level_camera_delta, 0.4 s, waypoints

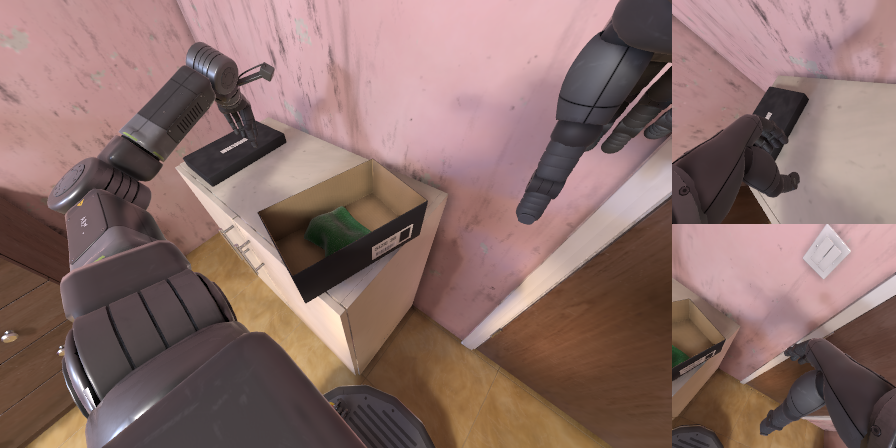R 167 141 166, 0 100 0, 68 0 73, 96, tips 15 -12 123, 21 106 124, 4 106 125, -13 107 122, -28 104 102. L -272 341 633, 0 100 -5, 28 -5 -96, 48, tips 15 -17 124, 21 -79 126, 4 -81 125, -12 -80 121, -27 -82 109. Camera 484, -8 76 65, 99 11 0

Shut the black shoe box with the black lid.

R500500500500500500500 L384559597505499500502t500503500i500500500m500502500r500501500l500500500
